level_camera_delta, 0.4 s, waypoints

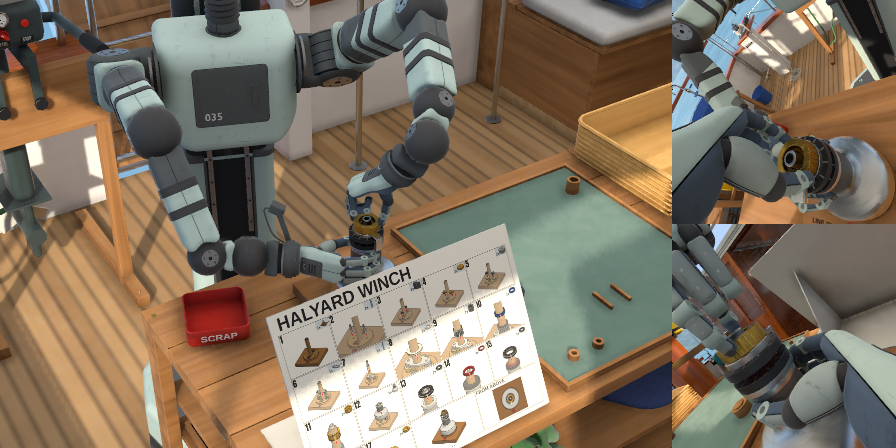R 48 1051 1379, 83 7 56, 56 -1 -83, 46, tips 13 10 104, 18 68 105, 3 69 105, -11 70 102. L 52 987 1382, 0 100 0, 96 0 -29, 22, tips 14 -16 105, 16 -64 105, 5 -37 56, -8 -34 51. Base. Camera 1172, 0 59 81, 100 0 0

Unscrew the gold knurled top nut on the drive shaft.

R499501499500500501485t503539488i499477495m500486497r500495499 L498501497500403500485t501474492i501529491m500500497r500499497 B500500500
